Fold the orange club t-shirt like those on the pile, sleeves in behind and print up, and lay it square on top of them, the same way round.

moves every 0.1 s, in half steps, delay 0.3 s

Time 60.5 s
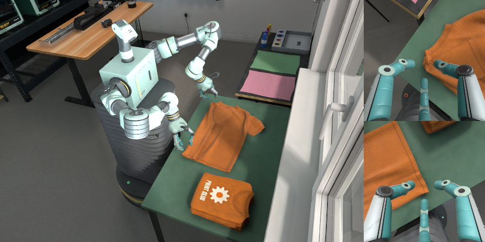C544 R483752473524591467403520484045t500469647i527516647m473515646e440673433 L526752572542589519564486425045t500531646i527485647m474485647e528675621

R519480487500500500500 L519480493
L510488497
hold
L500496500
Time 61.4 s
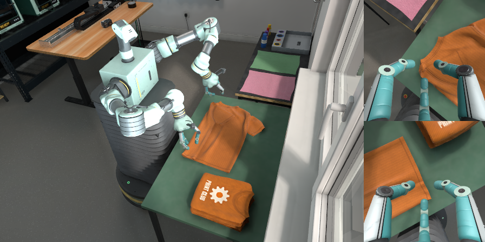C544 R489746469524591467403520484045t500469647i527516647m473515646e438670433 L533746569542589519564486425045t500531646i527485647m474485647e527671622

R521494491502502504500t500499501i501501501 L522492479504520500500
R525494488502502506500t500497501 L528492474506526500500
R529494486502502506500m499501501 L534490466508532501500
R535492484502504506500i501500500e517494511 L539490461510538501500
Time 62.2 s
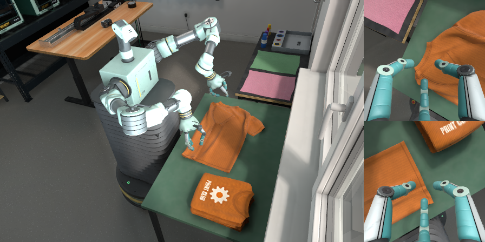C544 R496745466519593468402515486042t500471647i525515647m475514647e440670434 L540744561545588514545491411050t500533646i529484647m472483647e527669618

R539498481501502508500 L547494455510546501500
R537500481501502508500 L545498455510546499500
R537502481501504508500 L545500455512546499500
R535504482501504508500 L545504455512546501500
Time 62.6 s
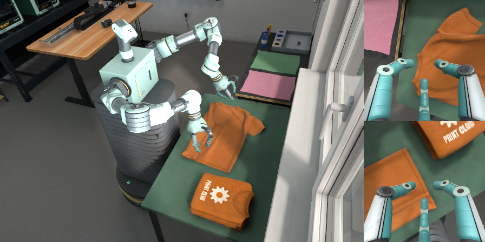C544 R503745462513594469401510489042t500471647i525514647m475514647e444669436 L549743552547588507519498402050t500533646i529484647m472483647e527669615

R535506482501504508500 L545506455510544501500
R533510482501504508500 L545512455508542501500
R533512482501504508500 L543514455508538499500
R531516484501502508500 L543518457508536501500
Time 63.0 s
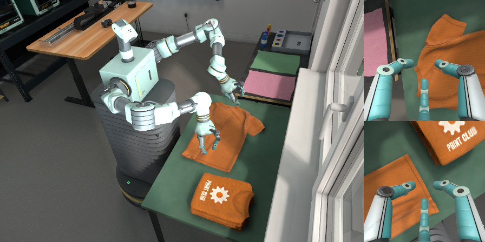C544 R511746458506595470400503491042t500471647i525514647m475514647e450671440 L559744543547588499487506401050t500533646i529484647m472483647e528670610

R529520486501502508500 L541520457508534501500
R527524486501502508500 L541524459508534501500
R525526486502504506500 L539526457508532499500
R525528486502504506500 L539528459506532498500
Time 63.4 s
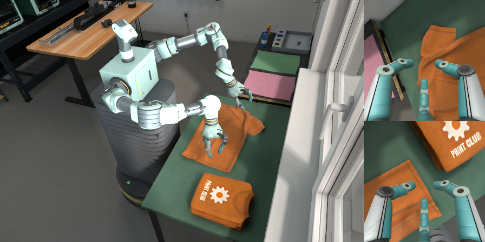C544 R516748455500596471400498493042t500471647i525514647m475514647e454673443 L566747535546588494466511407050t500533646i529484647m472483647e529673606

R523530486502504506500 L539532457506532500500
R523532488501502508500 L539534459508534501500
R523532490501502508500 L539536459508532501500
R521532489502502506500 L535534462506530498500
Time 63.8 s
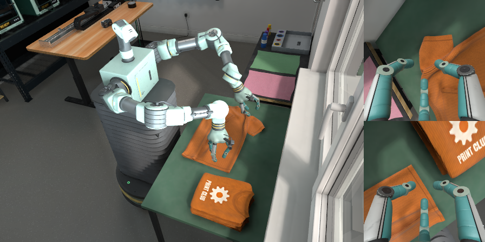C544 R521753452495596472400494495042t500471647i525514647m475514647e459677446 L574752527544589489448516416050t500533646i529484647m472483647e529678599

R517528491502502504500 L530530468506528498500
R513524491500502504500 L526524474504524500500
R510520495500502504500 L522520477504520500500
R508516495 L515516483504514500500
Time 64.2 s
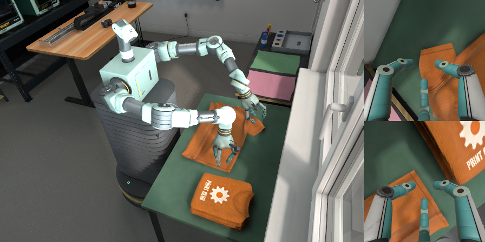C544 R526759450490596473401489497042t500471647i525514647m475514647e465682451 L581759519541590485432519429050t500533646i529484647m472483647e529686591

R506510496 L511512487502510498500
R502504498500500500500
L500500498500504500500
L498496500500502500500
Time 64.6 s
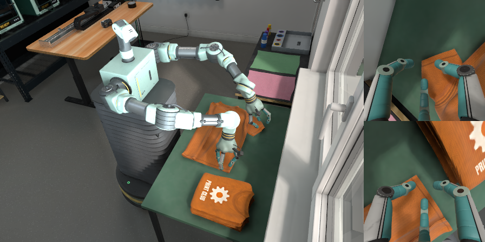C544 R528764448487596474401486498042t500471647i525514647m475514647e468687454 L586763515538591482423521439050t500533646i529484647m472483647e529691585

hold
hold
hold
hold
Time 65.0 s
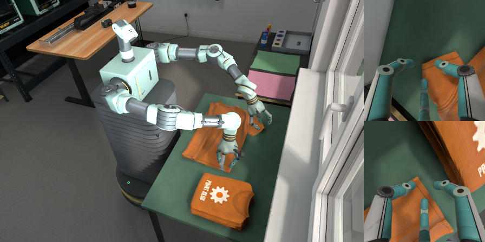C544 R529765448487596474401486498042t500471647i525514647m475514647e469688455 L587764513538591482421521442050t500533646i529484647m472483647e528693583

L496496504
R498496504
hold
hold
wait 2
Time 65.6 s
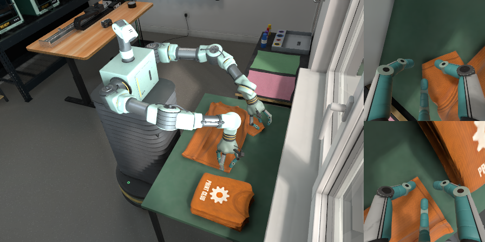C544 R529765448487596474401486498042t500471647i525514647m475514647e469688455 L587764514538591482421521442050t500533646i529484647m472483647e528693583

R496500500t500497500i503502500m497502500 L498500502t500502500i502499500m498499500
R496504500 L498504504
R494510500i502501500m498501500 L500510504t500502500
R494514502 L500514504
R494516502 L502516504
R494516502 L500516504
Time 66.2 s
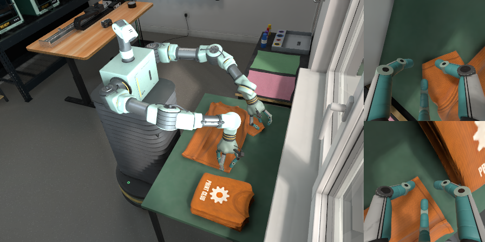C544 R529765448487596474401486498046t500469647i527516647m473516647e469688455 L587765514538591482421521442053t500534646i530483647m470483647e528693583

R494516500 L500516504
R494514500 L500514504
R494512500 L502512504
R496508502 L500508504
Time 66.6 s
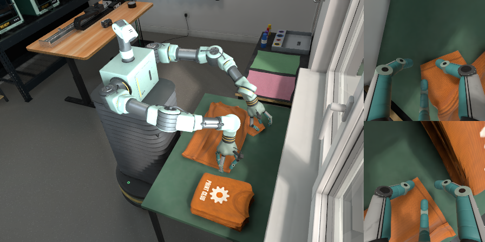C544 R528768448487596474401486498048t500468647i528516647m472516647e469690454 L587768514538591482421521442054t500535646i530483647m470482647e528695583

R496504502
L498502502
L498502502
hold
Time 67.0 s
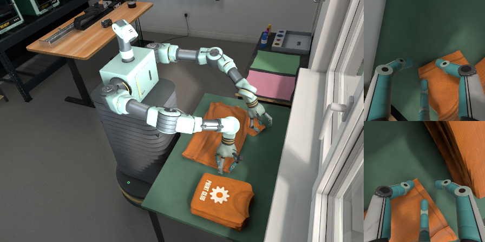C544 R527771448487596474401486498047t500468647i528516647m473516647e469691454 L588770514538591482421521442054t500535646i530483647m470483646e528697583

Rm498501501
Rt500501499i499499499m500500501 Li499501499
R498504502t500505499i494497498m504497499 L496504504t500497499i494503498m504503499
R500506504t500508498i491495497m508495497 L494506504t500493498i490505497m509505497
R500506506 L494508506t500494499m508505498
R500506506t500505499i494497499m506496499 L494506504t500495500i494504499m506504499
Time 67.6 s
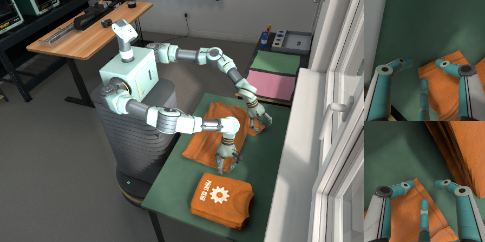C544 R527771448487596474401486498047t500468647i527516647m473516646e469691454 L588770514538591481421521442053t500535646i530483647m470482646e528697583

R500504506t500503500i496498500 L494506506t500497500i496503499m504503499
R500504506t500502500i497498500m503498500 L494506506t500497500i497502499m503503499
R500504506t500502500i497498499m503498499 Lt500497500i496502499m503502499
Rt500502500i497498499 L496506504m503502500
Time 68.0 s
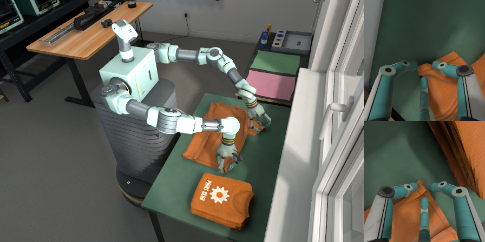C544 R528772448487596474401486498029t500477644i519511644m481511644e469692454 L587771515538591481421521442035t500527644i521488644m479487644e528697583

R498504504m502498500 L496504504t500499501
R498504504t500501500i498499500 L494504504i498501500m502502500
R498504506t500501501i498499500m502499500 Lt500500501i498501500m502501500
Rt500501501 L496504504t500500501i498501500m502501500
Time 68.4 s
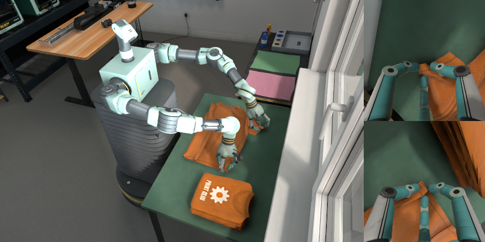C544 R528772449487596474401486498020t500481644i515509643m485509643e470692455 L587772515538591481421521442024t500521643i517490643m483490643e529698584

Rt500501501i498499500m501499500 Lt500500501i498501500m502501500
Rt500501501i498499500m502498500 Lt500500501i498501500
R498504504 L498504504t500500501i498501500m502502500
Rt500501501i498499500m502498500 L496504504t500500501i498501500
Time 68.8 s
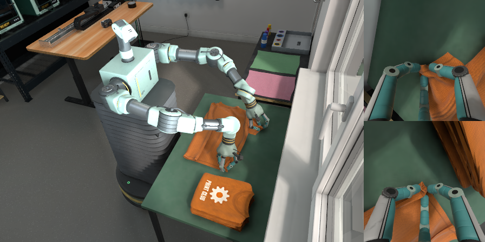C544 R529772449487596474401486498015t500484644i513507643m487508643e470693455 L586772515538591481421521442019t500518643i514492643m486491643e529697584

Ri498499500m502498500 L496504506t500500501i498501500
R496502504t500501500i498499499 L496504506t500500501i498501500m502501500
Rt500501500i497498499m502499500 Lt500500501i498501500
Rt500501500 Lt500500501i498501500m502501500
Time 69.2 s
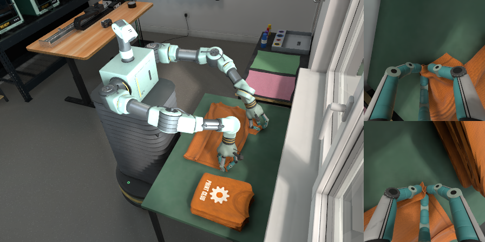C544 R529772450487596474401486498010t500486644i511507644m489507643e470693455 L586772515538591481421521442014t500516643i513493643m487492643e529698584

Rm502499499 Lt500500501i498501500m502502500
Rt500501500 Lt500500501
Li497502499
R496500502 Lt500499501m502502499
L498502504i497502499
hold
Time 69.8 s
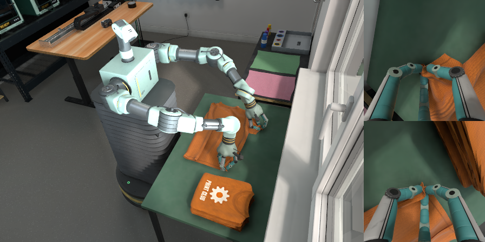C544 R529773450487596474401486498007t500487644i509505643m491506643e470693455 L586772515538591481421521442008t500513644i510494644m490494643e529697585

Rt500501500i498499500 Lt500499500i497502499m502502499
L498500504
hold
Rt500502500m502498500 Li497502499m503502499
hold
Ri498499499
Rt500502500m503498499 Lt500498500
hold
R496500500i497498499 Li496502498
Rt500503499 Lm503502499
hold
Rm503497499
hold
Rt500505498i495497497m506496497 Lt500496499i494504497m506503497
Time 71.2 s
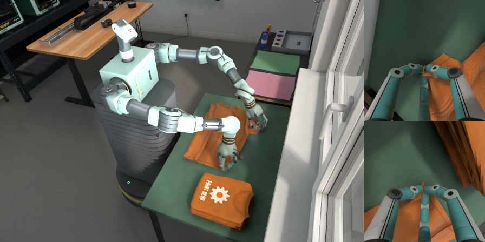C544 R529772450487596474401486498003t500489645i507504644m492505644e470692455 L586772516538591481421521442006t500512644i509495644m491495644e529697585

R498498502t500511495i488493492m513492492 L500496502t500490495i487508492m513507492
Rt500515492i483490488m518489487 L498490502t500486492i481511487m518511487
R496494502498500498500t500513494i486491491m514490490 L498482502t500486492
R496490502498500494500t500507497i493495496m508494495 L496476504500500498500
R494488502497500492500t500505498i496496498m505495497 L494468506
R494486502497500492500i495496497 L492462505498500498500
R494484502497500490500 L490458505498500498500
R494482502497500490500t500506497m506495496 L485456507498500498500
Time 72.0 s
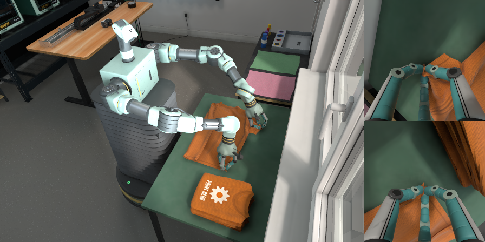C544 R529772450488596473401487498001t500490645i506504644m494505644e469692454 L586770516538591482421521442004t500511644i508495644m492495644e529696585

R492482503497500490500 L483454509
R492482503497500490500 L479454511498500498500
R492482505497500488500 L477454512
R492484505497500488500 L473456514500500496500
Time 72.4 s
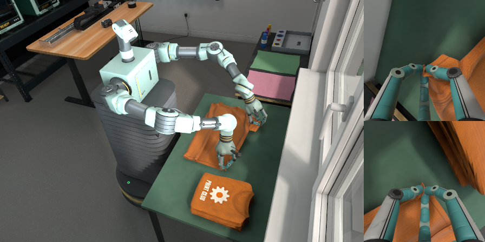C544 R528770450494596471400493498002t500489645i506504644m493505644e466689451 L584764516539590481422522442004t500511644i508495644m492495644e529691588

R490484505495500488500 L471458516
R490486505495500490500 L469460516498500498500
R488486503497500490500 L467464518498500498500
R490486505497500490500 L465466518498500498500
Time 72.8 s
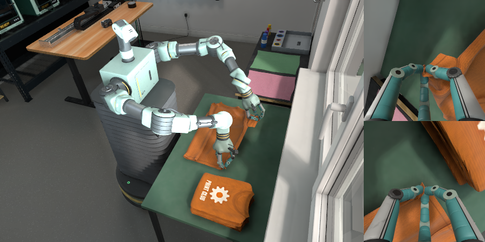C544 R527767450501595469400500498002t500489645i506504644m493505644e463687448 L581756518541589480422523441004t500511644i508495644m492495644e530684593

R488486505497500488500 L463468519
R488488505495500488500 L460470521500500498500
R486488505497500490500 L458474521498500498500
R486488505497500490500 L458476521
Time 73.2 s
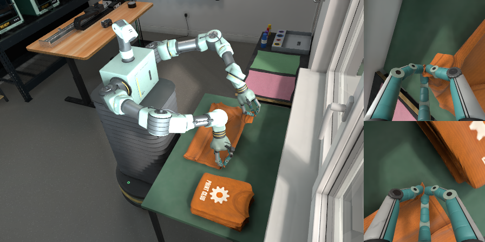C544 R526765451507594467400507498002t500489645i506504644m493505644e460685445 L575749521542588479422523441004t500511644i508495644m492495644e529678598

R488490505497500490500 L456480521498500498500
R487492507495500488500 L456482523
R488492505495500488500 L454486523500500498500
R485494507495498490500 L454488523500500498500
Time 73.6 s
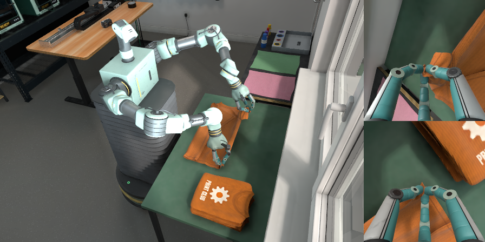C544 R524763452514592465401515498002t500489645i506504644m493505644e456683442 L567744525544587479423524441004t500511644i508495644m492495644e528672605

R486494505497498490500 L454492523
R485496507497500490500 L454494523498500498500
R488496505497500490500 L456498521
R488498505497500490500 L462502521e497494512
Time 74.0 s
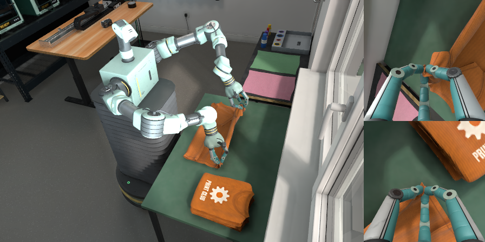C544 R522762453521590462402521497001t500489645i506504644m493505644e454682440 L560742529545587478423525441004t500511644i508495644m492495644e527669609

R490498503497500492500 L469502518500500498500e497494508
R492498503496500494500 L473502514e498496502
R494498502498500496500 L477502510
R494498502498500496500 L483502507
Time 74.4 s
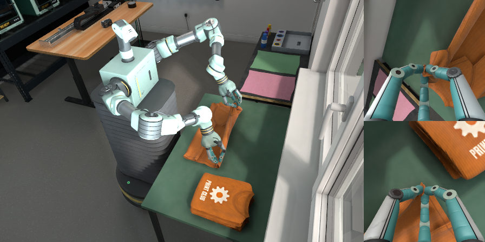C544 R520762453526588460404527496001t500489645i506504644m494505644e452682438 L553742532546586478423525441004t500511644i508495644m492495644e527668612

R496498502
hold
L498498502
hold
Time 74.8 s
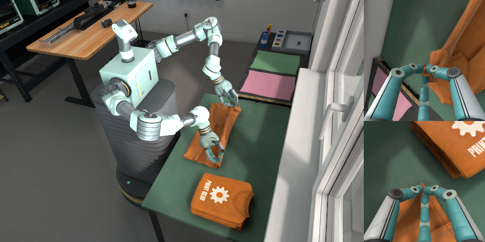C544 R519762454529586459405530496001t500489645i506504644m494505644e451683438 L549743534546586478424526441004t500511644i508495644m492495644e526667613

hold
R496500502 L496500504498500498500
R496500502498500498500 L496504506
R494502502498498496500 L493510508
R494502502498498494500 L491516507
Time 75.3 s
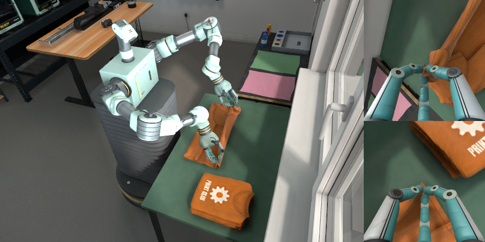C544 R519762454530586459405531496001t500489645i506504644m494505644e451683438 L549743534546586478424526441004t500511644i508495644m492495644e527667613

R492504503497500492500 L489522509500500498500
R492506503497500490500 L487524511
R492506503497500490500 L485526513498500496500
R492506503497500490500 L485526513
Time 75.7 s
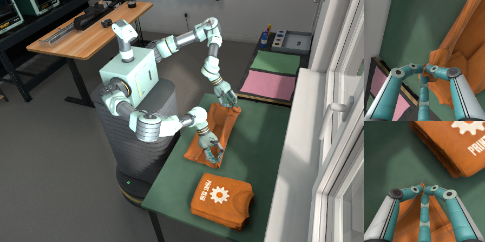C544 R518763454532585458406533495001t500489645i506504644m494505644e451683437 L548746535547585477424526441004t500511644i508495644m492495644e527668613

R492506503495500490500 L483526513
R492506503495500490500 L485526513498500498500
R492506503497498490500 L483526513
R492508503497498490500 L483528511
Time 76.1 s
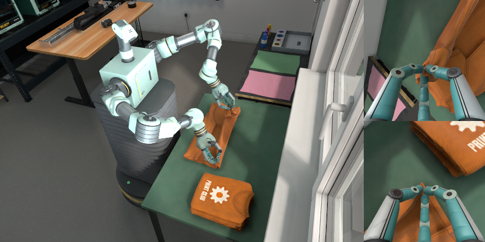C544 R517764454537582456408539494001t500489645i506504644m494505644e450685436 L546751537549584477424527441004t500511644i508495644m492495644e528671614

R492508503497498490500 L483526511500500498500
R494508504497500490500e504508502 L483526511
R496508504497500490500e513492511 L483526511498500498500
R496508504495500490500e523472522 L481528511498500498500
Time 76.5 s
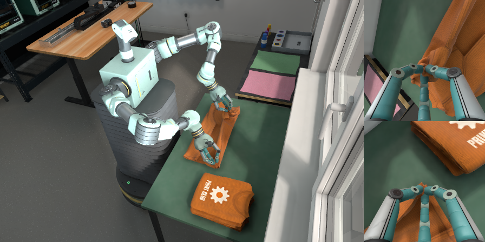C544 R516766455544578455411545492001t500489645i506504644m494505644e449687435 L543757539549584476425527440004t500511644i508495644m492495644e529675614

R496508506495498490500e535452537 L483524511
R494508504497500492500e543442549 L481526511500500498500
R496506502497500492500e544438555 L483522509
R496504500e540448555 L485520509500500498500
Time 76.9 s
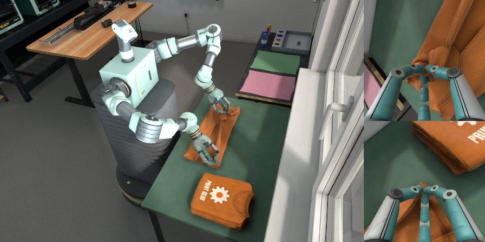C544 R516768455548574453414550491001t500489645i506504644m494505644e451685437 L540761541550583475425528440004t500511644i508495644m492495644e530678614

Re529466542 L489516507
R498498500500502498500 L492510505498500498500
L494504504
hold
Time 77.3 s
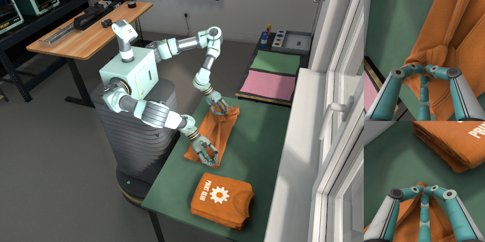C544 R516769456552571452416554489001t500489645i506504644m494505644e459673448 L538766542551582476425529440004t500511644i508495644m492495644e530682613

hold
hold
hold
hold
L500492500502500500500
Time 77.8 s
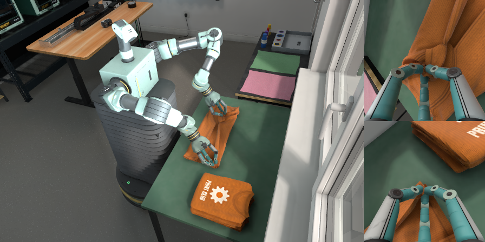C544 R516769455552571452417554490001t500489645i506504644m494505644e460672449 L537767543552582475425529440004t500511644i508495644m492495644e531683613

L502488498
L506480494502500502500
L508476495
R498496498500498502500 L513468493500500504500
Re493510489 L515464491502500504500
R500494498500500502500e491514485 L519460487502500504500
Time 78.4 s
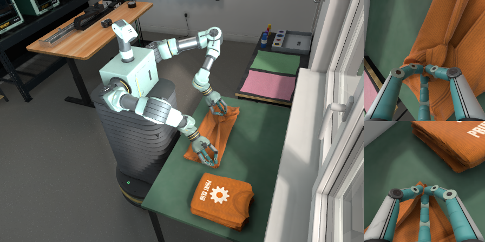C544 R516769455552571452417554490001t500489645i506504644m494505644e460672449 L538765542551582476425529440004t500511644i508495644m492495644e530681613

R500496498502502504500e489516483 L523458486502500504500
R502494498e491512485 L527458484504500504500
R502494498502500504500e491512487 L529460482504500506500
R502494500502500504500e491510487 L531464480
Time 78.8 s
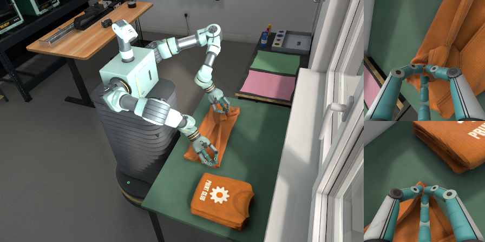C544 R516769455551571452416553490001t500489645i506504644m494505644e459673447 L541760541549584476425527440004t500511644i508495644m492495644e529677614

R502494498502500504500e491512487 L536470478502500506500
R502494500502500504500e493510489 L540476479502500506500
R502494498502500504500e493512489 L542478475502500506500
R502494500502500504500e493512489 L544484475504500504500
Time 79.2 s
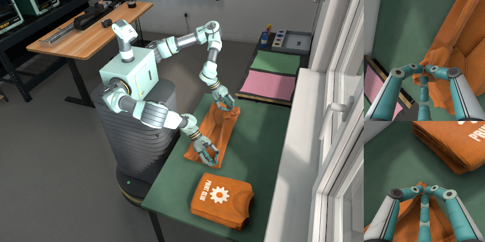C544 R516769455549573453414551491001t500489645i506504644m494505644e456675444 L547753537546586478424526441004t500511644i508495644m492495644e528672613

R502494498502500504500e493512489 L544488473504500504500
R502494498502500504500e496508494 L544496475504500504500
R502494498502500504500e498506496 L544500475502500506500
R500494500502500504500 L544506477502500506500
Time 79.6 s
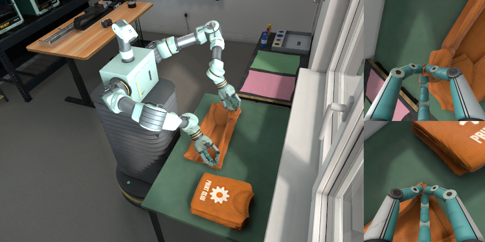C544 R517768455547575453413549491001t500489645i506504644m494505644e455676443 L554750533543588479423524441004t500511644i508495644m492495644e528672611

R500494500502500504500 L544510477502500504500
R502492500 L542514479502500502500
R502492500502500504500 L540518479502500502500
R502492500502500504500 L537522481502500502500
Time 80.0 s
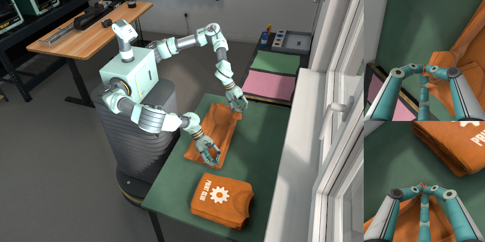C544 R518768454545577454412546492001t500489645i506504644m494505644e454677442 L562750528540590481422522441004t500511644i508495644m492495644e529674605

R502494500502500504500 L535526482502500504500
R502494500502500504500 L535528484
R502494498502502504500 L535530484500500504500
L533528486
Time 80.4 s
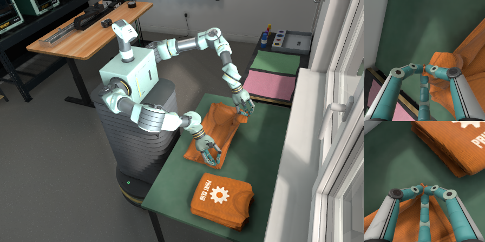C544 R518767454543579455411544492001t500489645i506504644m494505644e454676442 L570754524538591482422521442004t500511644i508495644m492495644e529678599

R502494500500500504500 L527526488502500502500
L523522490
R500494500502500502500 L519520491
R500494500502500502500 L514516495500500502500
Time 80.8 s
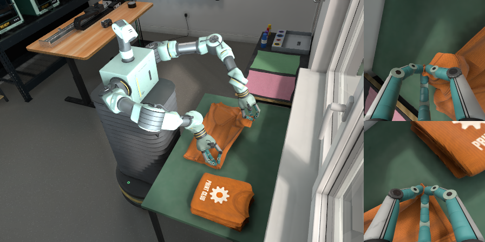C544 R519766454540580456409542494001t500489645i506504644m494505644e454675442 L576759521535592483421519442004t500511644i508495644m492495644e530684594

L510510497
hold
hold
L498498502
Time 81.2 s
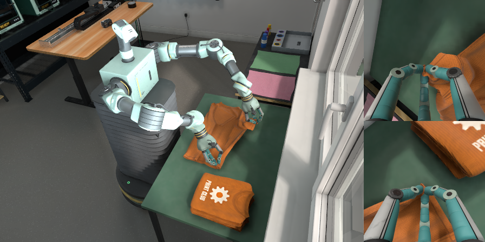C544 R519766453539581456409540494001t500489645i506504644m494505644e454675442 L580764519534593484421519442004t500511644i508495644m492495644e530688589

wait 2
R500498500500500502500 L502500500500500498500
R502498500502502504500 L506504496
R504498498502502506500 L510508495498500496500
R506498498503502508500 L513510493
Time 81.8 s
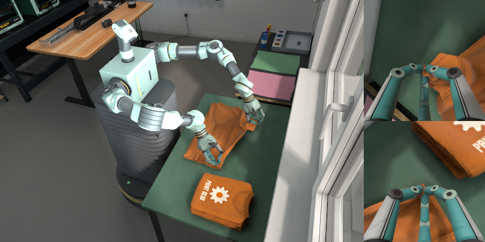C544 R519766453539581456409540493001t500489645i506504644m494505644e454675442 L581765519534593484421519442004t500511644i508495644m492495644e529689589

R506498496503500510500 L515510493496500496500
R506498498503500510500e506510502 L513510493496500496500
R506498498501500508500 L513510493498500494500
R504498498502500506500e504518498 L508506495
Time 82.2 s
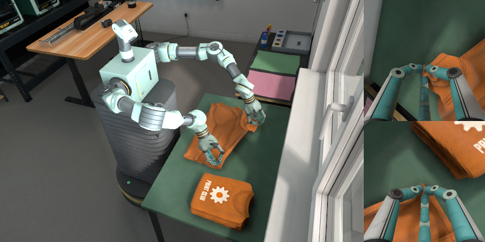C544 R520766453535583457407537495001t500489645i506504644m494505644e455675443 L583766518535592483421520442004t500511644i508495644m492495644e529691587

Re502516496 L504500498
L498494504498500498500
R496496502 L492488505
R496496502498500498500 L487484509
